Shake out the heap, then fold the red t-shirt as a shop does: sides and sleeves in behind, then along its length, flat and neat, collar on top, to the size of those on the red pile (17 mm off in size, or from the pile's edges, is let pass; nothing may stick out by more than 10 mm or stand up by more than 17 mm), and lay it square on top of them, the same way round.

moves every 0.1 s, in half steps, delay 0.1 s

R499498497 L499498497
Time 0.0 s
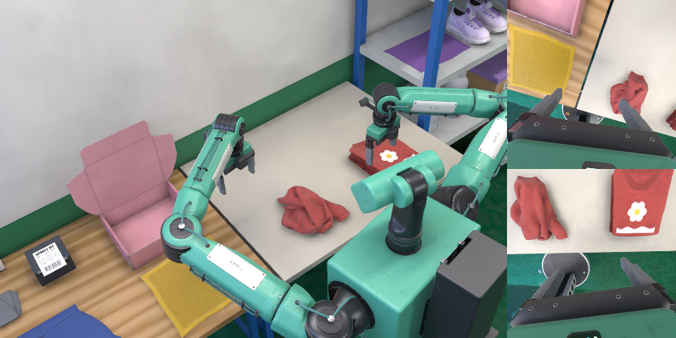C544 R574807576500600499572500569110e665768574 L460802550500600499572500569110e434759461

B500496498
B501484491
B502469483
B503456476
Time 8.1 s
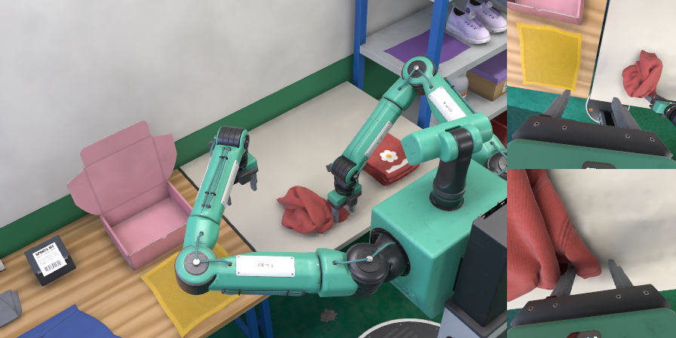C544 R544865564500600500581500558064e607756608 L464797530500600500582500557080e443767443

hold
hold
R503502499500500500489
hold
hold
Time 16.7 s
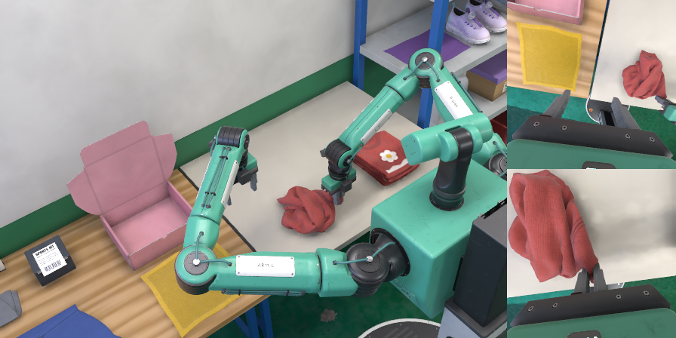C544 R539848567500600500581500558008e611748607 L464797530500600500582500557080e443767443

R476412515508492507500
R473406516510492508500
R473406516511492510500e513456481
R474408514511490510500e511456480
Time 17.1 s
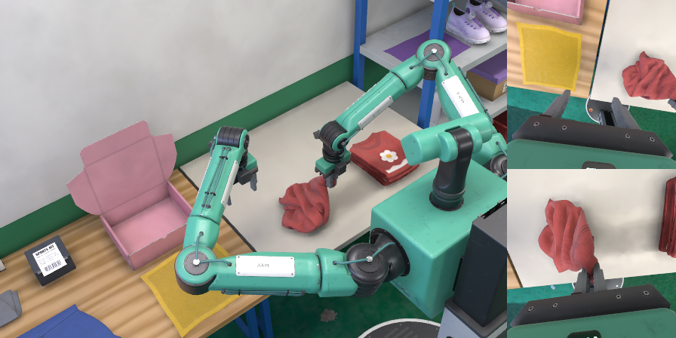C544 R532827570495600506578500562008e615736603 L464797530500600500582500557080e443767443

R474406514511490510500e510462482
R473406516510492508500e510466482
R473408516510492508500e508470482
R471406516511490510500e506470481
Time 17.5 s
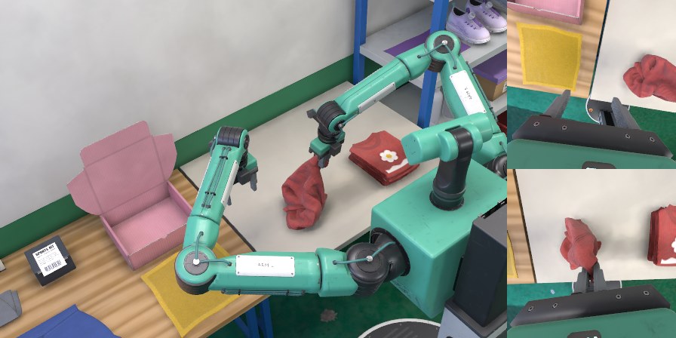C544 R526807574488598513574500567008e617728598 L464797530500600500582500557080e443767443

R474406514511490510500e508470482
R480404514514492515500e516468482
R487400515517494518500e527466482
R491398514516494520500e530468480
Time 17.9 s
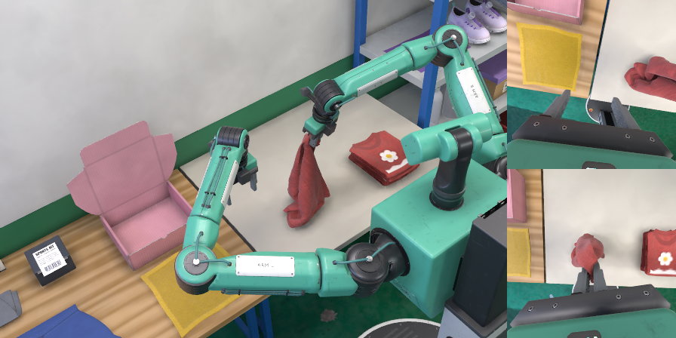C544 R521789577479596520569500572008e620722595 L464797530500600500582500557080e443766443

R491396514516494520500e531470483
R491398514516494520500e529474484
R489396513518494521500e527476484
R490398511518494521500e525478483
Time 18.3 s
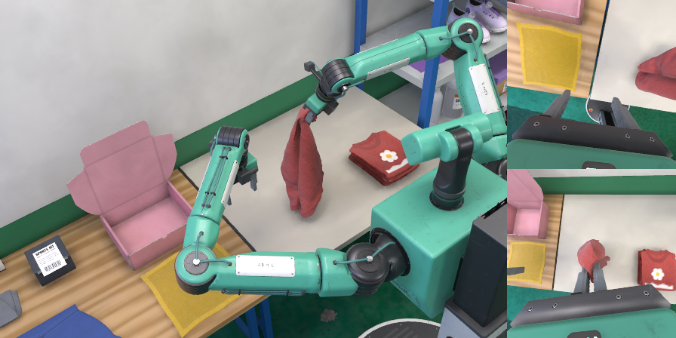C544 R518767580464588530566501575008e627715591 L464797530500600500582500557080e443766443

R492396512516494520500e525478483
R492396512516494522500e522482486
R492396512518494523500e519484487
R492396512518494521500e515484486
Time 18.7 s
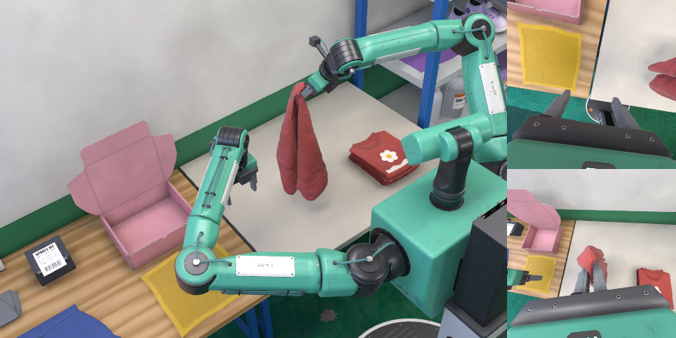C544 R515745583450577539562502578008e632710587 L464797530500600500582500557080e443767443

R492398512516494520500e511486485
R490396511516492520500e511488487
R492400510516494520500
R498438506510496514500
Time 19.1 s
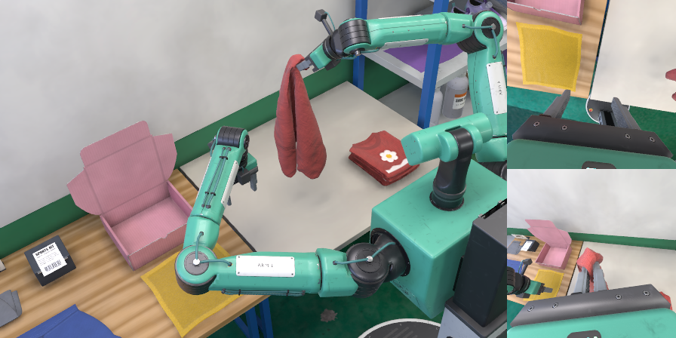C544 R512722586437563545558501581008e636707584 L464797530500600500582500557080e443767443

R502478501
hold
hold
hold
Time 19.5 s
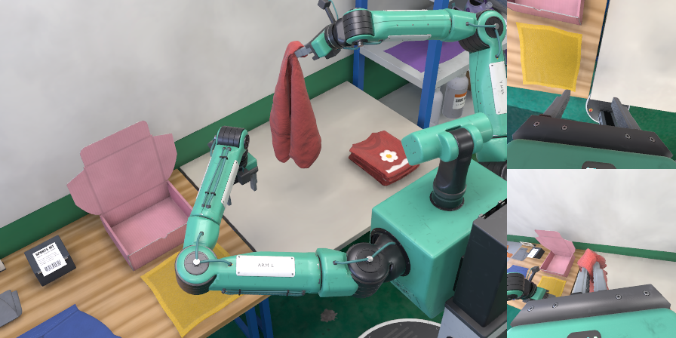C544 R512714587432558546557500582008e636706583 L464797530500600500582500557080e443767443

hold
hold
R507498498
hold
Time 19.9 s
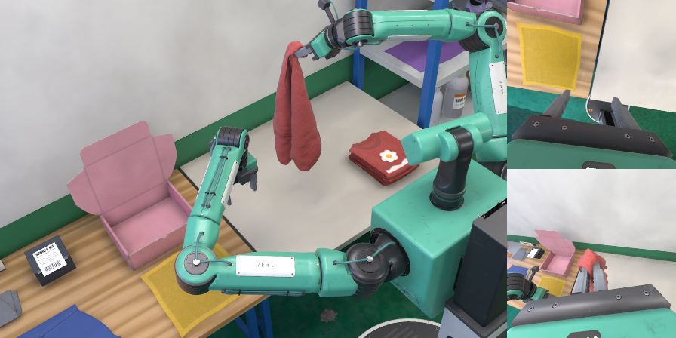C544 R512714587432558546557500582008e637706583 L464797530500600500582500557080e443767443

hold
hold
hold
hold
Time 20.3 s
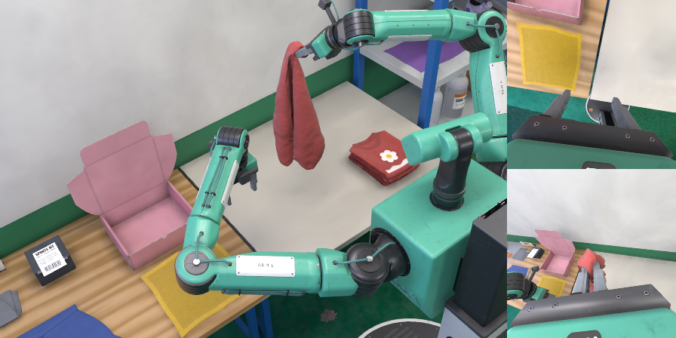C544 R512714587432558546557500582008e637706583 L464797530500600500582500557080e443767443

E502497
E515479
E536451
E554426
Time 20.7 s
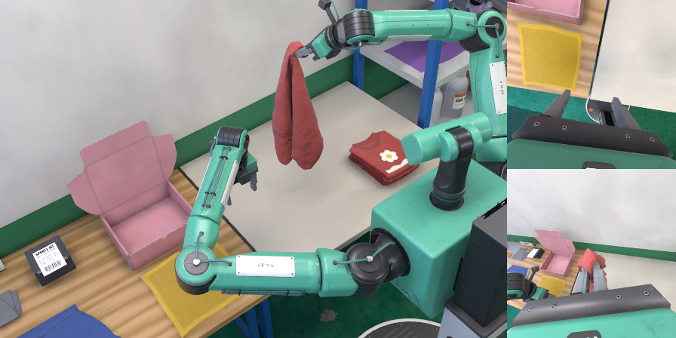C544 R512714587432558546557500582008e637706583 L464797530500600500582500557080e443767443

E559418
E547434
hold
hold
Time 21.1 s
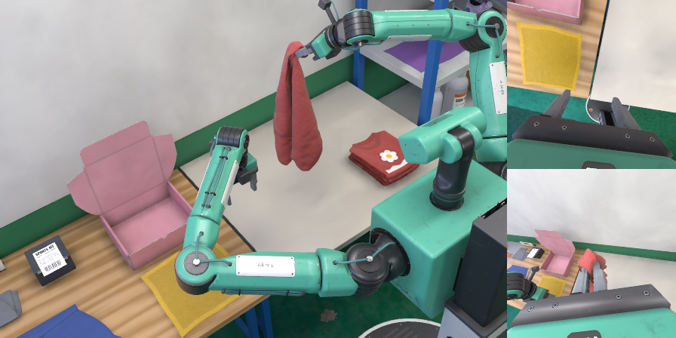C544 R512714587432558546557500582008e637706583 L464797530500600500582500557080e443767443

hold
hold
hold
hold
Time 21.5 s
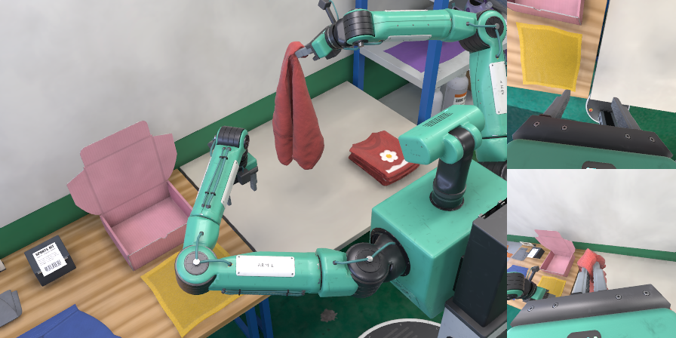C544 R512714587432558546557500582008e637706583 L464797530500600500582500557080e443767443

hold
hold
hold
hold
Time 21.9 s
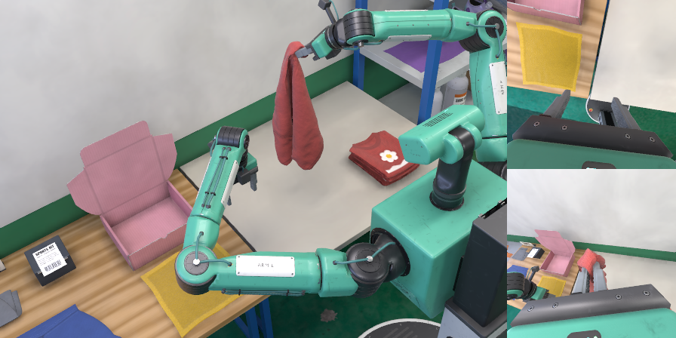C544 R512714587432558546557500582008e637706583 L464797530500600500582500557080e443767443

hold
hold
hold
hold
hold
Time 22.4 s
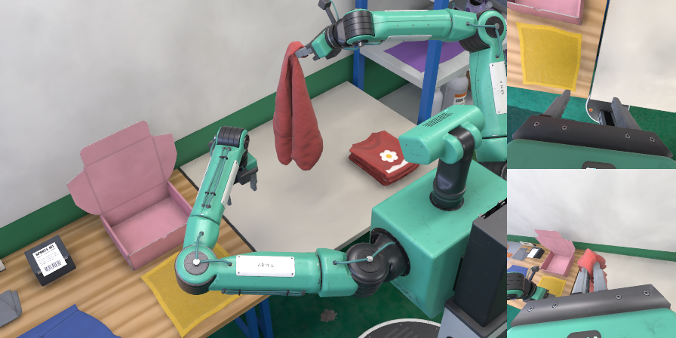C544 R512714587432558546557500582008e637706583 L464797530500600500582500557080e443767443

hold
hold
hold
hold
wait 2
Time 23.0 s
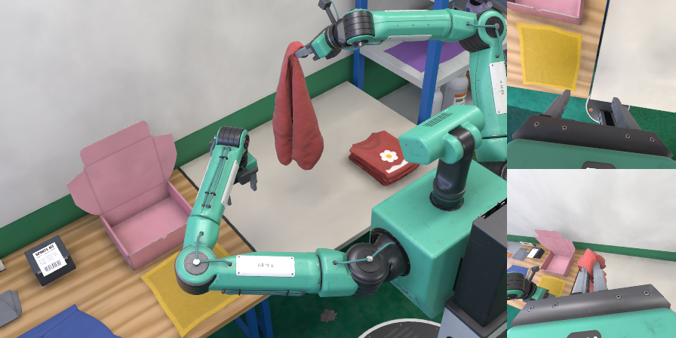C544 R512714587432558546557500582008e637706583 L464797530500600500582500557080e443767443

hold
hold
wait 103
R506496499500494500500 L507502505507508500500
R508496499501486498500 L510504510514516500500
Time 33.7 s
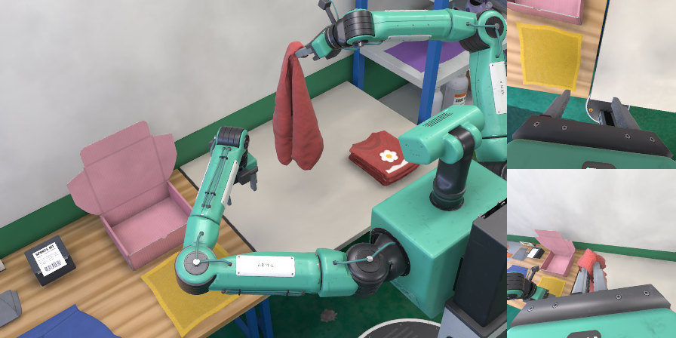C544 R512714587432558546556500583008e637706583 L464797531500600501582499557080e443767443

R508496499501482498500 L512506511517518500500
R509496497500482500500 L512506511517520500500
R508498496500482500500 L509506511517520500500
R509498497500482500500 L510506510517520500500
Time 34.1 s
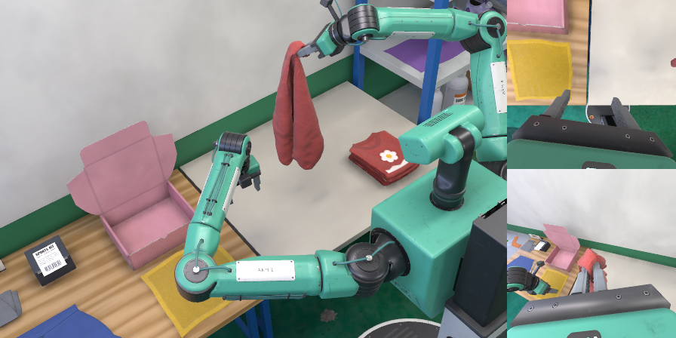C544 R513714586427558537545500589008e639709587 L466799533501599514590493544080e443769439

R508496496500482500500 L512506511517520500500
R509498497500484497500 L512504511517520500500
R509496497500484497500 L512504511516518499500
R509496497500482500500 L512506511517518500500e503504482
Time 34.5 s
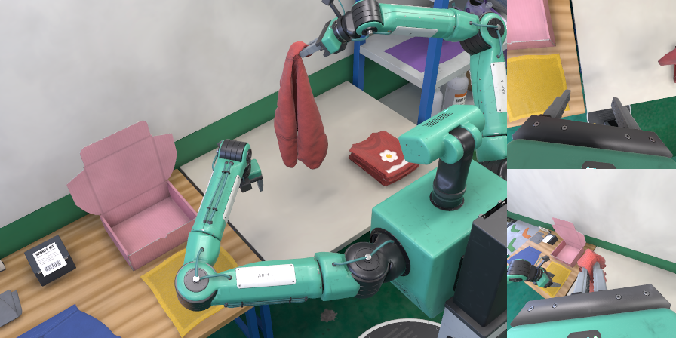C544 R514714586424559527533499594008e641713591 L468801536505597526595488529080e443772435

R508498499500482500500 L512506511517520500500e503506482
R509498497500482497500 L512504511517520500500
R509498497500484497500 L512504511517520500500
R509496497500484500500e504514512 L512504511517520500500
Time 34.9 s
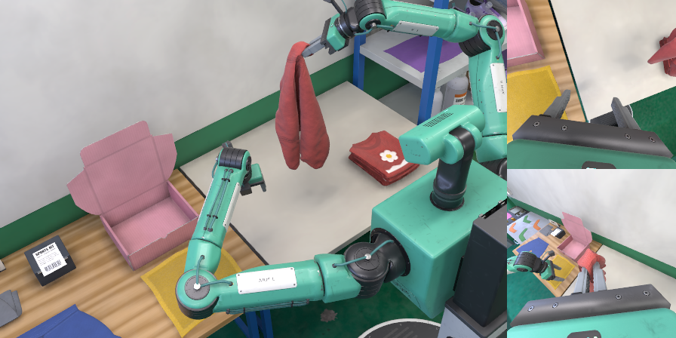C544 R515714585422560517520499598008e641717594 L470803538510593536598485512080e444774431

R509496497500482500500 L513504509517520500500
R511496495500482500500 L513504509517520500500
R509498497500482500500 L512504511517518500500
R509498497500482497500 L513504509517518500500
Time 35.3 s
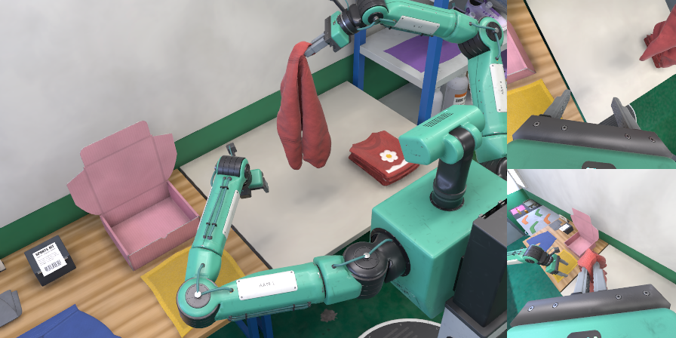C544 R517713584421560506507499600008e642720597 L472804540516587546599484495080e444777427

R511498498500484497500 L513504509517520500500
R511496495500484500500 L513504509516520499500
R509496494500482500500e478534524 L513504509516520499500
R509498494501482498500e453558536 L513504509517520500500
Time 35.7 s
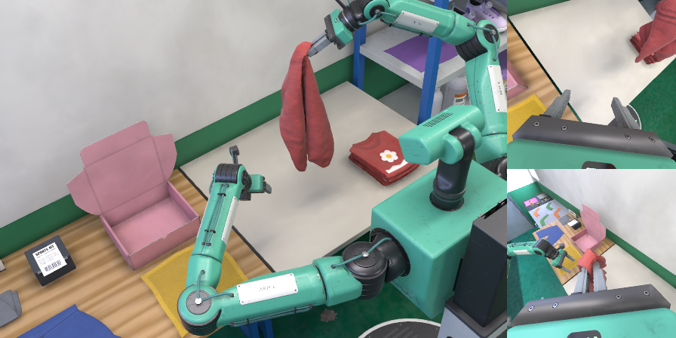C544 R518713584421561496495499600008e642724600 L474805543524581553597485479080e445779424

R505500486502480497500e415590545 L511506508517518500500
R508498496501484498500e384618544 L511506508517518500500
R508498506498490499500e391608527 L511504508517520500500
R509498508497496500500e414580508 L514504507517520500500
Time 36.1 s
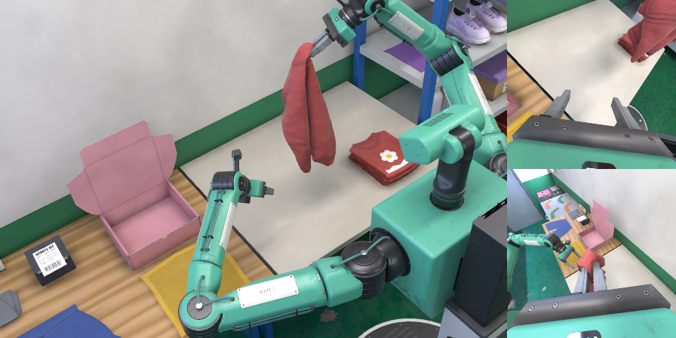C544 R519713583423563487482499598008e626741608 L476807545533574559592488464080e445782421

R509496501499498502500e451542500 L517502507517520500500
Re481516499 L515502506516518499500
L509498504510512500500
hold
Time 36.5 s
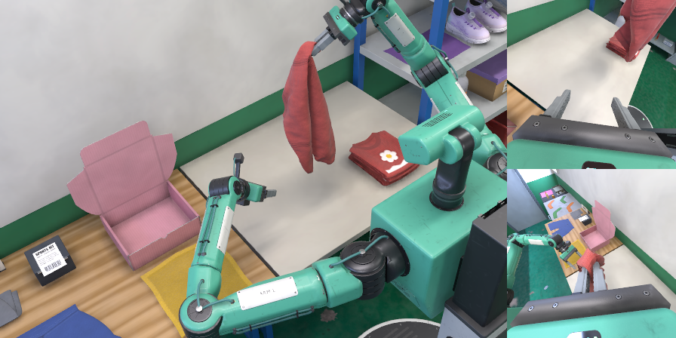C544 R520713583423563485480499598008e614752610 L479808546542566562586493450080e446784420

hold
hold
hold
hold
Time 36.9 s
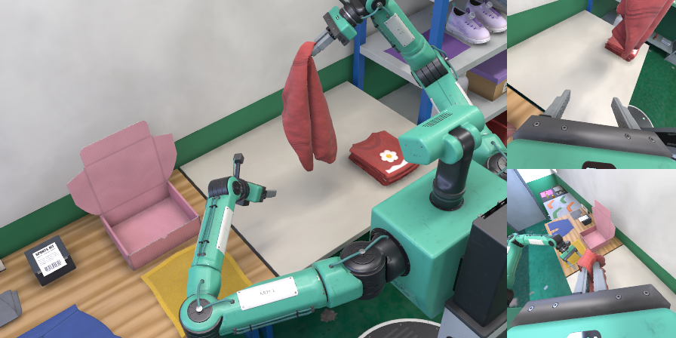C544 R520713584423563485480499598008e614752610 L479808546542566562586493449080e446784420

L504498501
L507498500
hold
hold
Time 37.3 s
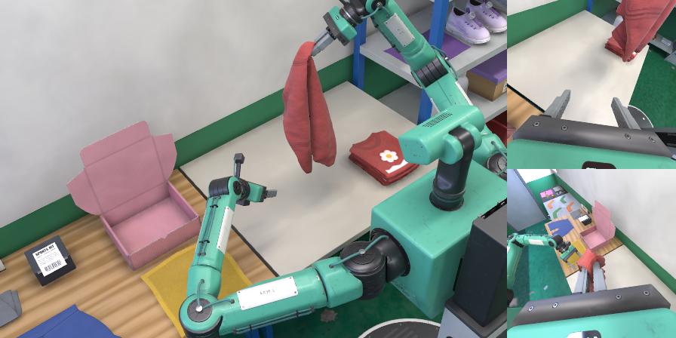C544 R520713584423563485480499598008e614752610 L479808547542566562586493449080e446784420

hold
hold
hold
hold
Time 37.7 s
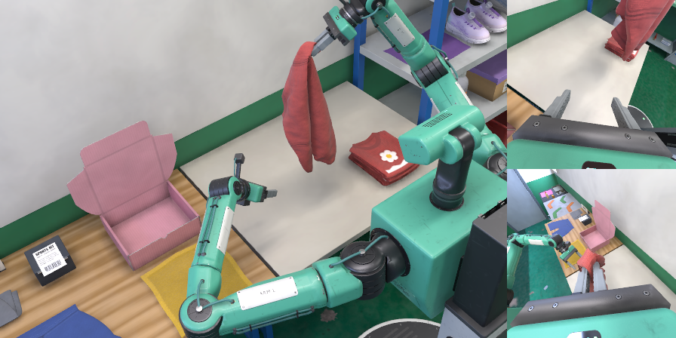C544 R520713583423563485480499598008e614752610 L479808547542566562586493449080e446784420

hold
hold
L514494507509508494506
L526488515521514488512
L529486518525516486500
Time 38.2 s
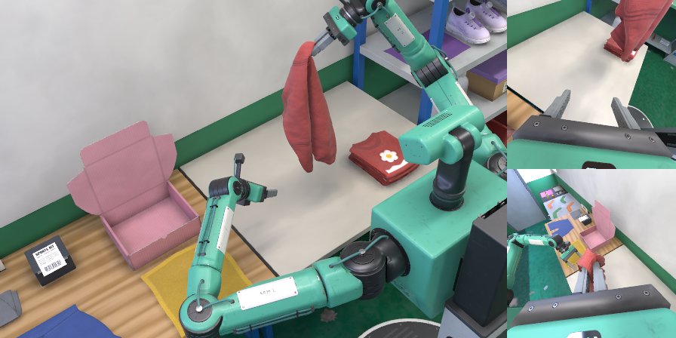C544 R520713583423563485480499598008e614752610 L481807548547561563583493445080e446786421

L527486517522516486518
L529486515522516486500
L529486515525516486508
L526486515525516486500
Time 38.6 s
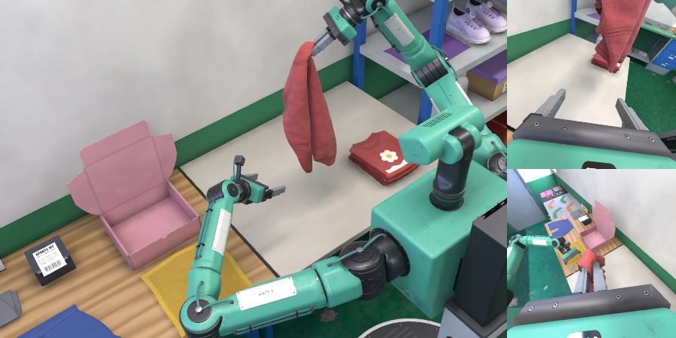C544 R520713584423563485480499598008e614752610 L486805551559547566577494436098e445789422

L527486514523516484506e497522522
L529486515523516484500
L527486514522514486500
L517492507513508492500
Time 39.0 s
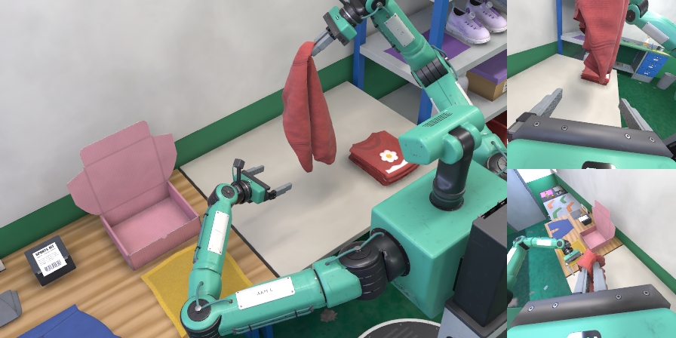C544 R520713583423563485480499598008e614752610 L492802555572525564567498425110e445796427

hold
R504498498 L504496498
hold
hold
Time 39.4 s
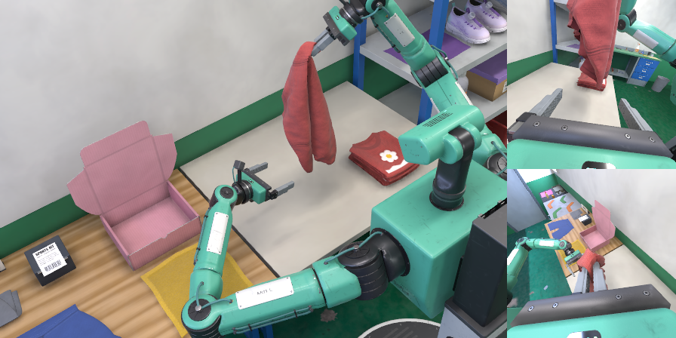C544 R520713583423563485480499598008e614752610 L493801555574521564565500424110e445796427

hold
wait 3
L508500503502502501475
L530508513502504501500
L554516523500506500460
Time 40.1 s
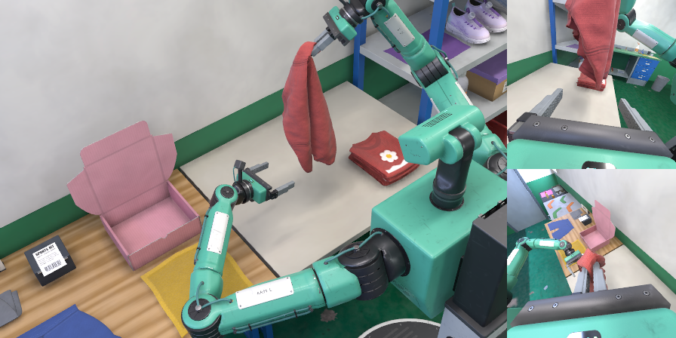C544 R520713583423563485480499598008e614752610 L496802557575521563564501423087e445797430

L565518528500506500473
L564518530500506500490e495512553
L555512529
L545504526
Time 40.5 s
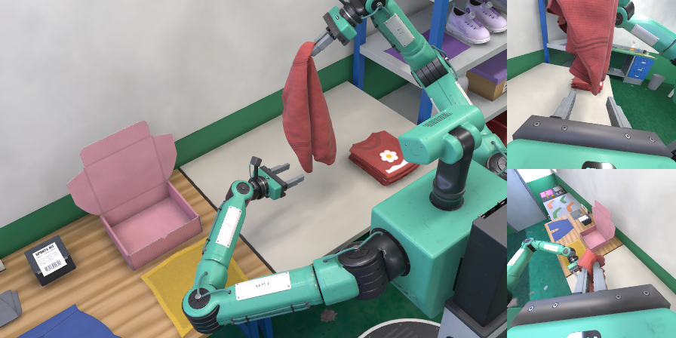C544 R520713584423563485480499598008e614752610 L507806562578520560561500421059e444800437

L541502526
L539502525499500502497
L539502525
L537500523
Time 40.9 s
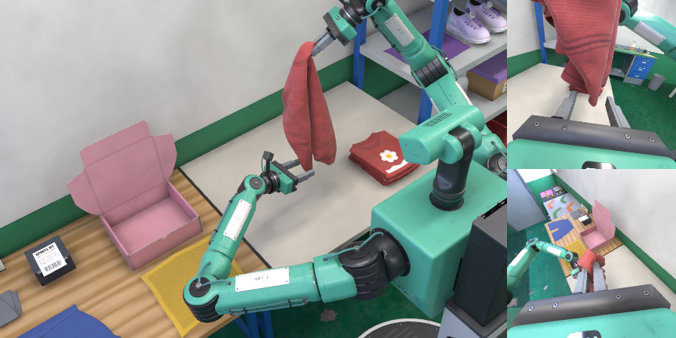C544 R520713584423563485480499598008e614752610 L517807569578521559561500420056e443801448

L524500514
hold
hold
hold
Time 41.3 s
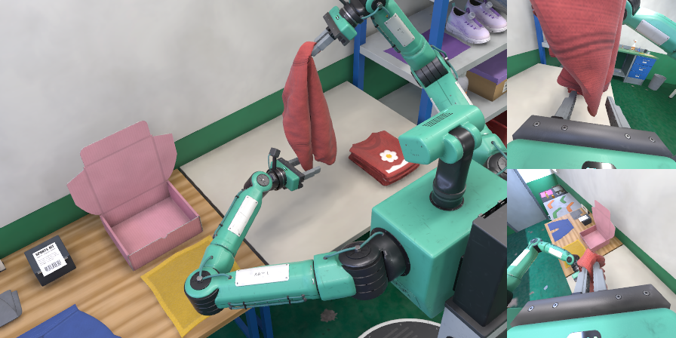C544 R520713584423563485480499598008e614752610 L519807571578521559561500421056e444801451

hold
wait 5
L503498500500500500489
hold
hold
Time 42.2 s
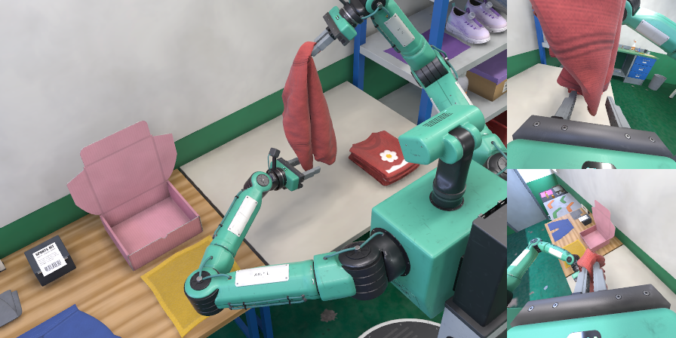C544 R520713584423563485480499598008e614752610 L519807571578521559561500421053e444801451

hold
L503498500500500500488
hold
L503498500500500500489
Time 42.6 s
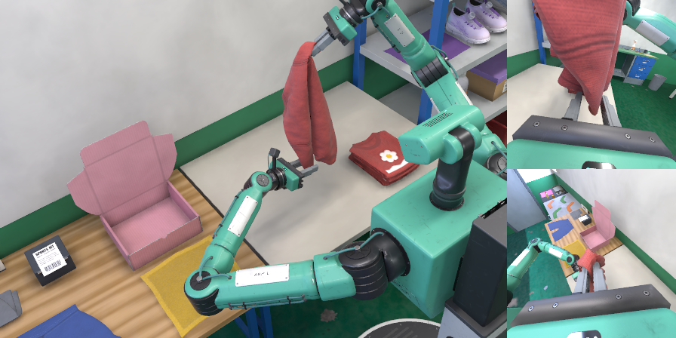C544 R520713584423563485480499598008e614752610 L519807571578521559561500421033e444801451

hold
L503498500500500500490
hold
L501498498502500501494
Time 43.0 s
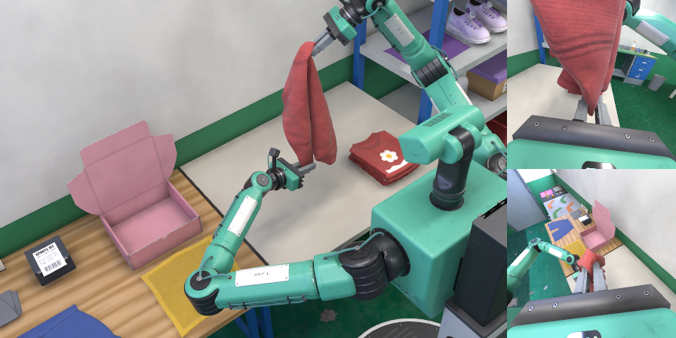C544 R520713584423563485480499598008e614752610 L519807571578521559561500421012e444801451

L501498498502500501494
hold
hold
hold
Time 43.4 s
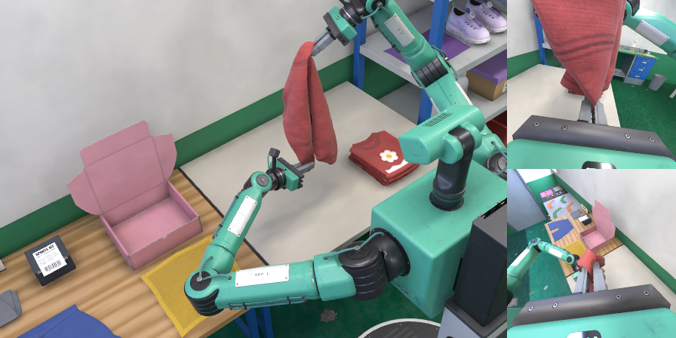C544 R520713584423563485480499598008e614752610 L519807571578521560561501421003e444802451

hold
hold
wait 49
R518508510500508497500 L482482487495494504500e496470485
R533518523500516497500 L462466478489488509500e491442464
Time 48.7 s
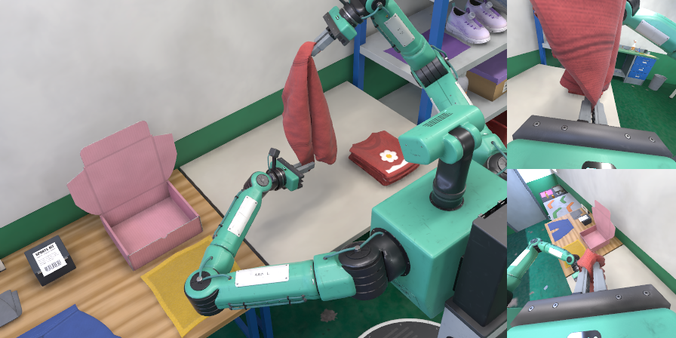C544 R520713584423563485480499598008e614752610 L519807571578521559561500421003e444802451

R541522526501520496500 L452456474488486514500e493436461
R541522526499520494500 L454460475489486512500e497448462
R538522526499520494500 L452460474488486511500e498450457
R536524525501518496500 L451460473488486511500
